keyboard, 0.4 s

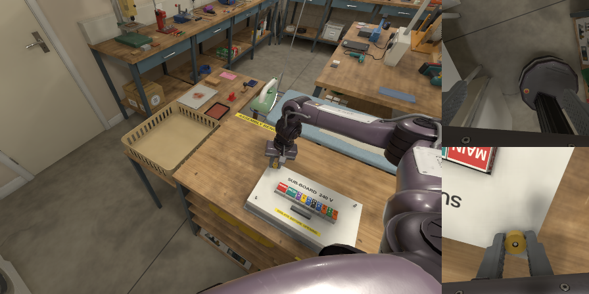R 226 646 464, 0 100 0, -98 0 19, 23. L -512 375 62, 0 100 0, 84 0 55, 110. Base. Head -21 49. Camera 1596, 0 75 66, 100 0 0

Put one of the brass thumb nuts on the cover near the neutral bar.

R> z11
